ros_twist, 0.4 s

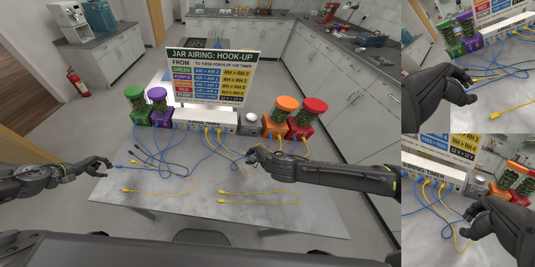R 436 -183 129, 11 35 -93, 95 -31 0, 21, tips 12 22 104, 20 56 105, 5 56 105, -9 34 55, -18 32 50. L 336 400 140, 3 -37 -93, -100 -8 0, 21, tips 12 -22 105, 20 -56 106, 5 -56 105, -8 -34 56, -18 -33 50. Base. Head 4 50. Camera 131 5 653, 64 4 -77, 7 -100 0

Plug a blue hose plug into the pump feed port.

right_twist: {linear: {x: -0.001, y: 0.003, z: 0.001}, angular: {x: -0.01, y: 0.00, z: 0.00}}
right_gripper: {position: 0.021}
right_thumb: {thumb_x: 0.000, thumb_y: 0.000, thumb_z: 0.000}
right_index: {index_x: 0.000, index_y: 0.000, index_z: 0.000}
right_middle: {middle_x: 0.000, middle_y: 0.000, middle_z: 0.000}
right_ring: {ring_x: 0.000, ring_y: 0.000, ring_z: 0.000}
right_little: {little_x: 0.000, little_y: 0.000, little_z: 0.000}
left_twist: {linear: {x: 0.000, y: 0.003, z: -0.001}, angular: {x: 0.00, y: 0.00, z: 0.00}}
left_gripper: {position: 0.021}
left_thumb: {thumb_x: 0.000, thumb_y: 0.000, thumb_z: 0.000}
left_index: {index_x: 0.000, index_y: 0.000, index_z: 0.000}
left_middle: {middle_x: 0.000, middle_y: 0.000, middle_z: 0.000}
left_ring: {ring_x: 0.000, ring_y: 0.000, ring_z: 0.000}
left_little: {little_x: 0.000, little_y: 0.000, little_z: 0.000}
cmd_vel: {linear: {x: -0.046, y: 0.187}, angular: {z: 0.587}}
head: {pan: 0.00, tilt: 0.00}
